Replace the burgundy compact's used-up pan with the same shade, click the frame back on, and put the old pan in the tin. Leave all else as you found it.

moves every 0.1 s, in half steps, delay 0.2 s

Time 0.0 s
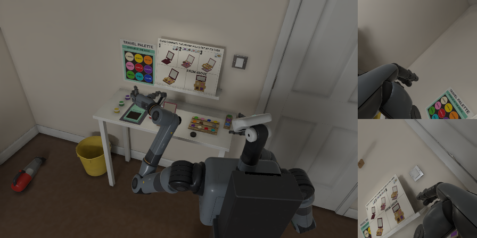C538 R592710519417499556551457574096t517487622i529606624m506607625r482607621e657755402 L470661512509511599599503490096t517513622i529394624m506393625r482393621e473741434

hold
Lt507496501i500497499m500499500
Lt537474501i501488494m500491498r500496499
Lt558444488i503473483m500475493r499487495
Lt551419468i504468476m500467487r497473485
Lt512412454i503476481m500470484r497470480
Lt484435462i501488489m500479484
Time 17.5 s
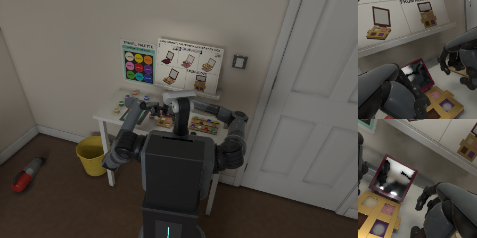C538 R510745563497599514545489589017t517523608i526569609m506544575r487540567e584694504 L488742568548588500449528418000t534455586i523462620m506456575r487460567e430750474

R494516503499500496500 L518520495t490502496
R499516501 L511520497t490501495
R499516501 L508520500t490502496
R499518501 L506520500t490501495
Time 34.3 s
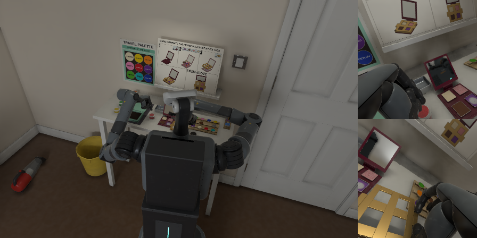C538 R528741544501600505544495590009t516529607i525563610m506545564r486543556e604691496 L468735579544590497461516409000t523456581i523453623m506456575r487460567e423741482

R501506499501502501500i499490494
R503522500509504505500
R503536500511504508500
R501540499513506510500
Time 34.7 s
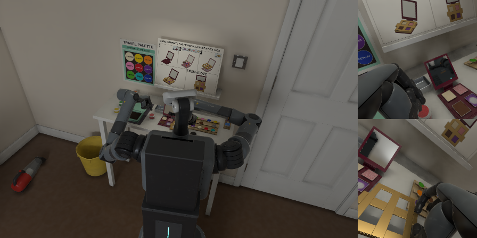C538 R528743544500600507545494589009t517528607i525563610m506545563r486543556e604693495 L467735579544590497461516409000t523456581i523453623m506456575r487460567e423741482

R501536499513506510500
R501526499509504505500
R501516499
R501512499501500501500
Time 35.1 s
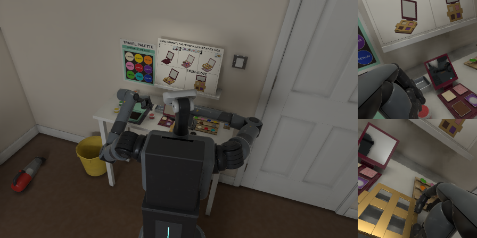C538 R528751544494599516549489587009t517528608i525563610m506545563r486543556e606697494 L467735579544590497461516409000t523456581i523453623m506456575r487460567e423741482

R500512500
R500510500
R500508500t501505499i500494497
Rt500501500i500499499
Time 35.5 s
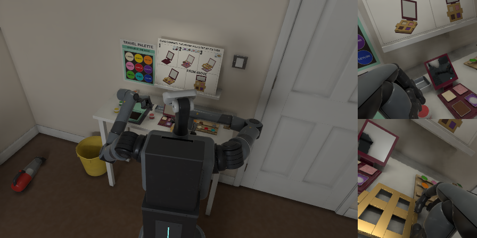C538 R529754544493598517549489586009t517528608i525563610m506545563r486543556e606698493 L467735579544590497461516409000t523456581i523453623m506456575r487460567e423741482

Rt500499500i500501500
Rt500498500i500502500
Rt500497500i500502500
Rt500496501i500503500
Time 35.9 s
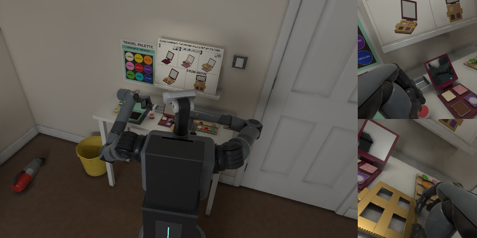C538 R529754544493598517549489586010t517528607i525564610m506545563r486543556e606698493 L467735579544590497461516409000t523456581i523453623m506456575r487460567e423741482

Rt500493502i501507500m500499504r500499503
Rt500495500i500506499m500498507r500498506
Rt500498500i500503499m500499509r500497507
Rr500498506
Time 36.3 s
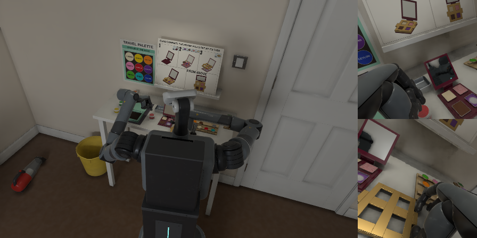C538 R529754544493598517549489586018t517522608i526569610m506544565r487542557e606698493 L467735579544590497461516409000t523456581i523453623m506456575r487460567e423741482

Rt501502500i500499500m500501505r500500505
hold
Rm500500502
Rm500500501r500500501
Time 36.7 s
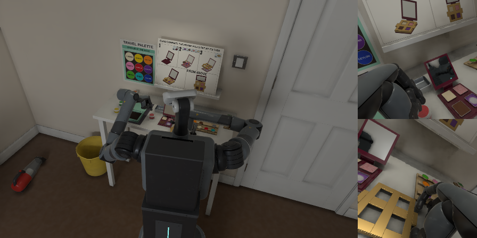C538 R529754544493598517549489586019t517522608i526570609m506544573r487540565e606698493 L467735579544590497461516409000t523456581i523453623m506456575r487460567e423741482

hold
Lt500500501i500498501
Lt500499510i501486504
Lt497513533i503466505
Lt495540541i505452501
Lt494552530i504457496
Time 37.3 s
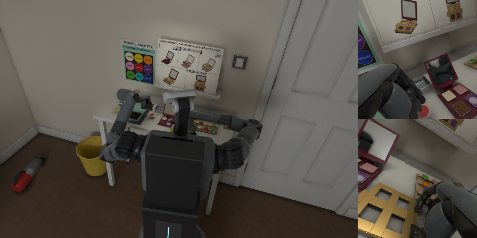C538 R529754544493598517549489586018t518523608i526570609m506544574r487540567e606698493 L467735579544590497461516409000t523455587i524445626m506456575r487460567e423741482

Lt497543511i503473495
Lt498524499
Lt500510497
hold
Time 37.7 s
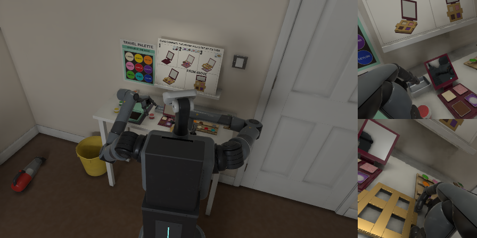C538 R529754544493598517549489586018t518523608i526570609m506544574r487540567e606698493 L467735579544590497461516409062t517506624i529398625m506456575r487460567e423741482

Lt500502499
hold
hold
hold
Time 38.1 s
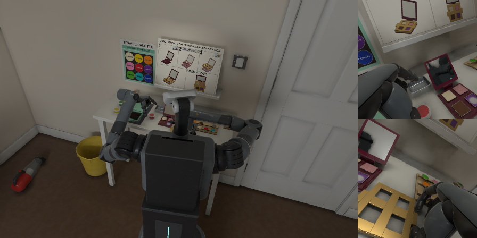C538 R529754544493598517549489586018t518523608i526570609m506544574r487540567e606698493 L467735579544590497461516409070t517513622i529395624m506456575r487460567e423741482

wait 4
R504488499
R511474500 L504502499499498501500t500490502i500503501
R524468504499498501500 L522506488496492504500t500485502i499508501
R540466511496496507500 L543510478490488507500t500483497i499512501e515514495
R563456519493496513500 L553514474489484509500t500486492i499510500
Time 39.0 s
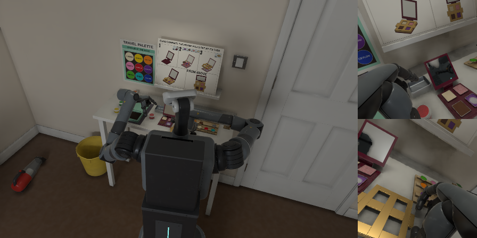C538 R530751544493598517549489586018t518523608i526570609m506544574r487540567e609696492 L468735578543590497463515409065t517508623i529397625m506456575r487460567e423742482

R581450525492494514500 L556514473487482510500t500487486i499506499
R591452529490492516500 L556514471487482510500t500489488i500506493
R595460534492492517500 L555514472489484509500t500490492i499509488
R598472536496496513500 L552518475489484509500t500491497i499511485
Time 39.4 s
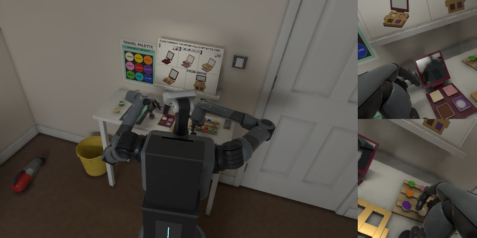C538 R544741549483598511546498589018t518523608i526570609m506544574r487540567e623689479 L480739572538592494474504404038t517488613i527410625m506456575r487460567e427744482

R603484538500498508500 L549520478489484509500i499510489
R600498538502500507500 L538522484492490506500i499510495
R600506538 L527520490t500499499i500500501r500500499
R598508539501500504500 L520522494t501491497i500505497m500500497r500500497
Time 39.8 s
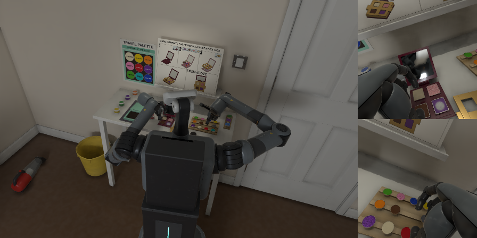C538 R566736557475596508543504590018t518523608i526570609m506544574r487540567e632685466 L491743567533594491485495401021t517478608i527424610m506456575r487460567e431746483

R598508539503500506500 L520524497t500499500i500504499m500499500r500500499
R601510539503500506500 L520526497t500498499i499509496m500500499
R597510538503500506500 L517524497t499505501i500501501m500500501r500500502
R587508534501502504500 L510514498t500498499i500503499r500500501
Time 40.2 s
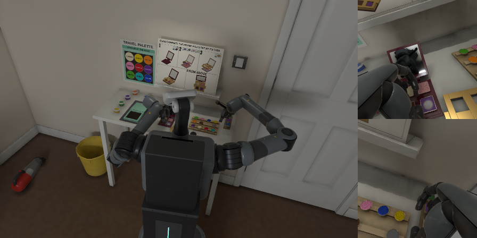C538 R588738566471595508543505590018t518523608i526570609m506544574r487540567e634686461 L496748566532594490486494401014t518474607i526430608m506456574r487460565e433747482

R568506527501502504500 Lt500502501i500498502m500500501
R537504513
R510502504 Li500498501
R500500500501500499500
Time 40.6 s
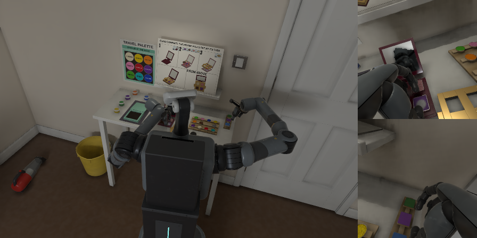C538 R605739573467594509543506590018t518523608i526570609m506544574r487540567e634689460 L498750566532594490486494401014t517475607i526432608m506456575r487460567e434748481

hold
L500500500
L501508499
L500516497
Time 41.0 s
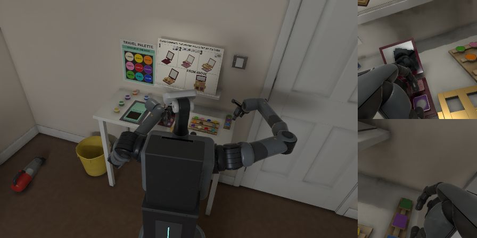C538 R605739573467594510543505590018t518523608i526570609m506544574r487540567e634689460 L498750566532594490486494401017t517477608i526431609m506456575r487460567e434748481

L499518499
L500516500
L500510500
hold
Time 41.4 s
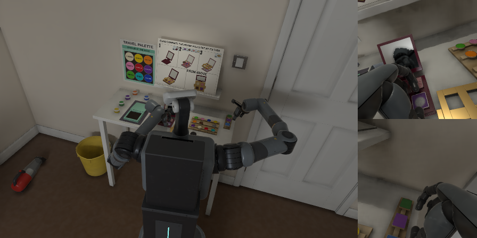C538 R605739573468594510543505590018t518523608i526570609m506544574r487540567e634689460 L498753565532594490486494401016t517477608i526431609m506456575r487460567e433749479

R499500501
Lt500497500i500501501
Lt500495500i500504501
hold
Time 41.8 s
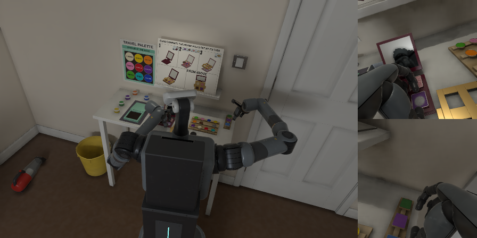C538 R605739573468594510543505590018t518523608i526570609m506544574r487540567e634689460 L498754565533594490486495401016t517477608i526432608m506456575r487460567e433749479

Lt500501500i500504501
Lt500500499i500501499
Lt500497498i500503498m500500497r500500498
Li500502499r500500497
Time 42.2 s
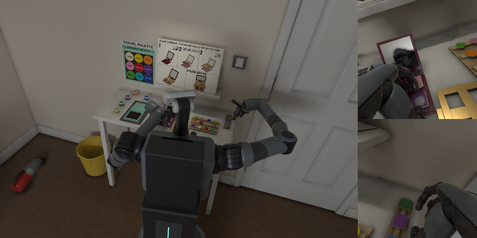C538 R605739573468594510543505590018t518523608i526570609m506544574r487540567e634689460 L498754565533594491486495401013t517475608i526435609m506456575r487460567e433749479

Lt500496499m500500497
Li500504499m500500497r500500497
L500504500m500500497r500500497
Lm500500497
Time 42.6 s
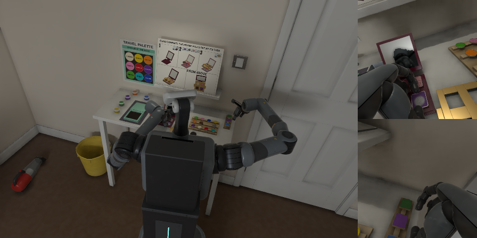C538 R605739573468594510543505590018t518523608i526570609m506544574r487540567e634689460 L498754565533594490486495401013t517474607i526434608m506456572r487460564e433749479

Lm500500497r500500497
L500496500
L500488500m500500497r500499498
L496482501
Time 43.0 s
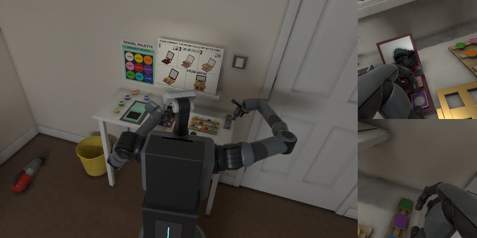C538 R605739573468594510543505590018t518523608i526570609m506544574r487540567e634689460 L498754565532594490486495401013t517474608i526434608m506456568r487460560e433749479

L492476503t501498499i500503499r500498499
L480464506i500502499m500500501r500499501
L465454511501502499500m500500502
L444454521507510493500r500501502
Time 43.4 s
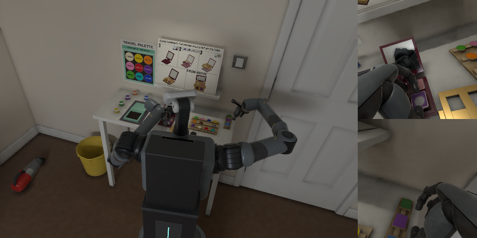C538 R605739574468594510543505590018t518523608i526570609m506544574r487540567e634689460 L496749566532594490486494401013t517474608i526434609m506456565r487458559e433747482

L427462527513518490500m500500502
L417470531517522488500
L416472533518524487500
L424476530517522488500i500503499
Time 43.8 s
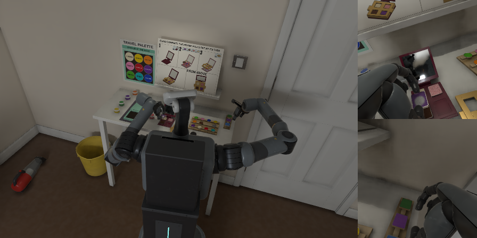C538 R605739574467594510543505590018t518523608i526570609m506544574r487540567e634689460 L483740571536593493476502403013t518474608i526434609m506456568r487459561e426744481

L440482522513516490500i500504499
L466490512507508493500t500497499m500500499r500499499
L490496504i500505498m500500498
L500500500i500504498r500499498
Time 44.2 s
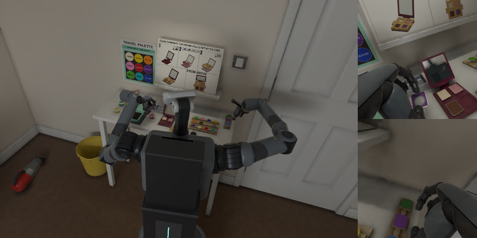C538 R605739574468594510543505590018t518523608i526570609m506544574r487540567e634689460 L468735576544590498463515408013t518474608i526434609m506456568r487459561e422742481

Lt500498500i500503499r500500499
Lm500500501r500501501
hold
R490510507 Lm500500502
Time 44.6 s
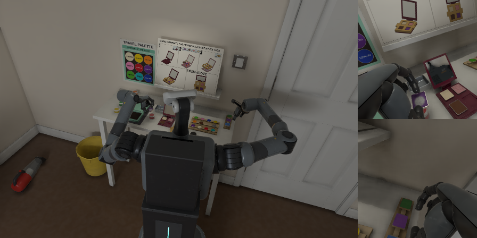C538 R605739574468594510543505590018t518523608i526570609m506544574r487540567e634689460 L468735577544590498463516408013t517474608i526434609m506456567r487458559e422742481

R473528519
R469538523500502500500
R476534516
R487524507
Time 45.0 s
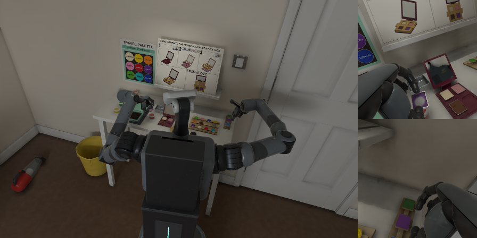C538 R601743576467594510543506590018t518523608i526570609m506544574r487540567e632691465 L468735577544590498463516408013t517475608i526435609m506456568r487459560e422742481

R496518501
R500518500
R500518500
R500514500
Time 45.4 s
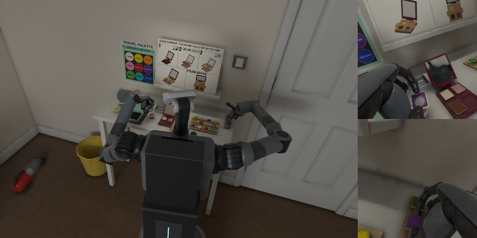C538 R599749578468594510544505590018t518523608i526570609m506544574r487540567e631694466 L468735577544590498463516408013t517475608i526435609m506456569r487459560e422742481

R500506500
hold
Rt500502500i500497500
Rt499504500i499495500
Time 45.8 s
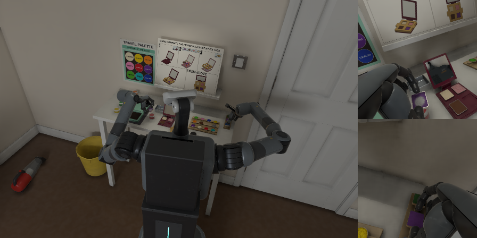C538 R599751578468594510544505590017t518523608i526570609m506544574r487540567e631694466 L468735577544590498463516408013t517475608i526435609m506456569r487459560e422742481

Rt499504500i499495500
Rt499503500i499495500
Rt500499500i500499499
Rt500501499i500497498m500500499r500500499
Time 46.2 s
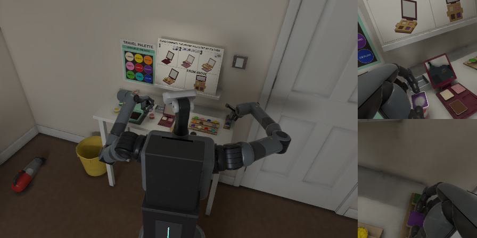C538 R599751578468594510544505590013t517525608i526566610m506544574r487540567e631694466 L468735577544590498463516408013t517475608i526435609m506456569r487459560e422742481

Rt501502499i500496498m500500497r500500497
Rt501504499
Rt500503499m500500497r500500497
Rt500502499m500500497r500500497
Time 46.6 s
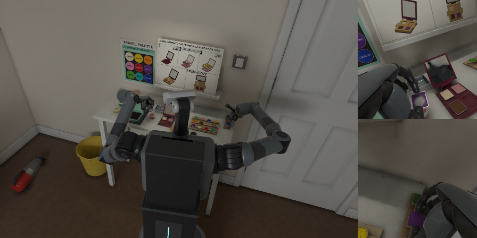C538 R599751578468594510544505590013t518525608i526565609m506544573r487540565e631694466 L468735577544590498463516408013t517475608i526435609m506456569r487459560e422742481

Rm500500497r500500497
R500500500t500503499m500500497r500500497
R500494500m500500497
R499488499t500502499m500500497r500501498
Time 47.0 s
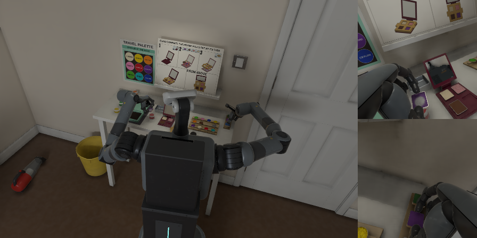C538 R599751578468594510544505590013t517526608i526566609m506544569r487540561e631694466 L468735577544590498463516408013t517475608i526435609m506456569r487459560e422742481

R497480497i500497499m500500499
R494476497t501501499m500500501r500501500
R490466496r500500501
R486458492m500500502r500500502
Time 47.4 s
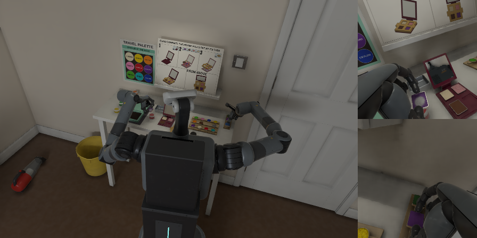C538 R599748577468594510544505590013t517526608i526566609m506544566r487541559e632693466 L468735577544590498463516408013t517475608i526435609m506456569r487459560e422742481

R489470495
hold
R500500500
hold
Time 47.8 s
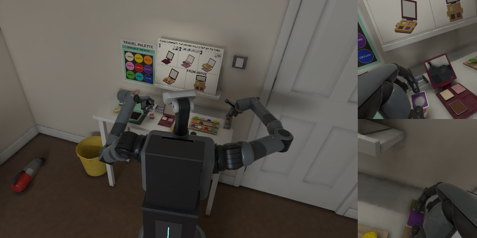C538 R596741576468594510544505590013t518526608i526566609m506544568r487541561e632690465 L468735577544590498463516408013t517475608i526435609m506456569r487459560e422742481

R494498497
R471492486
R444484474500500503500
R423478465501500504500
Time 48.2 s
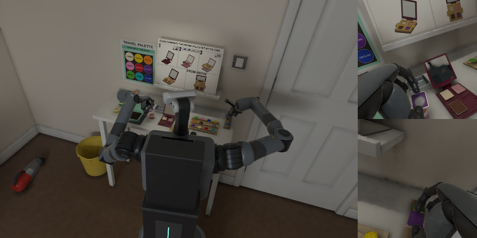C538 R595741576468594510544505590013t518526608i526566609m506544568r487541561e632690465 L468735577544590498463516408013t517475608i526435609m506456569r487459560e422742481

R407474461
R400478462500500503500
R399486467
R396494472
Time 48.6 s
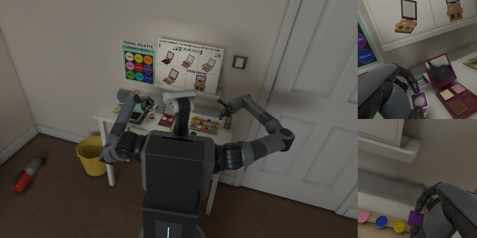C538 R577736568466593511544505590013t518526608i526566609m506544568r487541561e632687465 L468735577544590498463516408013t517475608i526435609m506456569r487459560e422742481

R395498477t500502499
R394502484t500501499
R391508487499500499500
R392512488
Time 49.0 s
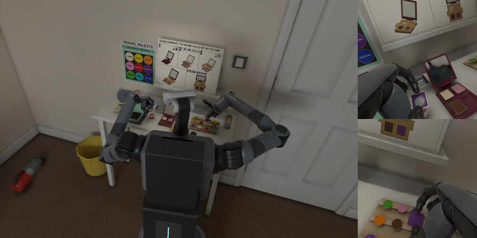C538 R554735561465593511544506590013t518526608i526566609m506544568r487541561e626689475 L468735577544590498463516408013t517475608i526435609m506456569r487459560e422742481

R392510491499498499500
R392512491500498497500t500502499i500496498m500500499
R392514494500500497500
R397520503r500500499
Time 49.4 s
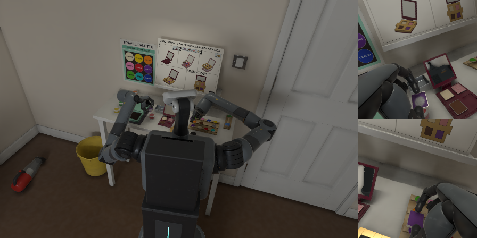C538 R530737559466594510543506590013t518526607i526566609m506544568r487541561e613692489 L468735577544590498463516408013t517475608i526435609m506456569r487459560e422742481

R400526512
R410532522t500503499i499495498m500500499r500500498
R426534525m500501498r500501498
R452534518
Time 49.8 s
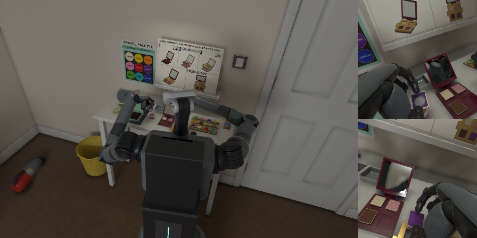C538 R508743560467594509544506590013t517526608i526566609m506544568r487541560e594695500 L468735577544590498463516408013t517475608i526435609m506456569r487459560e422742481

R480534509
R497520503
Rt501502499i500497499
Rt501501499m500499501r500499501
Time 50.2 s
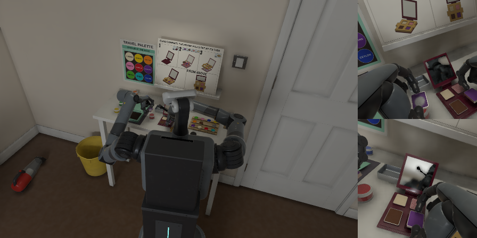C538 R499750563467594510544506590013t517526608i526565609m506545566r487542558e587698502 L467735577544590498463516408013t517475608i526435609m506456569r487459560e422742481

R500500500m500499502r500499502
R500502500
R500506503m500500502
R501510504
